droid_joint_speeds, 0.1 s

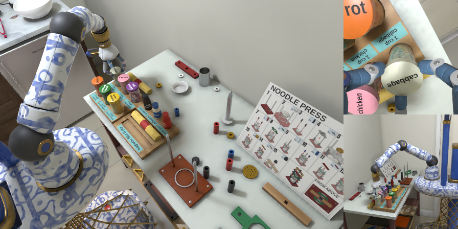R joints -25 53 28 77 -28 57 34, 483 372 123, 2 -1 -100, 91 42 1, 49, tips 0 -31 146, 30 17 146, -28 16 146. Torso joints 566. Base. Camera 167 -579 878, 34 54 -77, 77 -63 -10

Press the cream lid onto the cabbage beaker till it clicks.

[0.02, -0.10, 0.02, 0.05, 0.03, 0.03, 0.00, 0.75, 0.000, -0.093, 0.036, 0.117, 0.071, 0.050, -0.124, 0.073, 0.063, 0.000, 0.000, 0.000, 0.00]
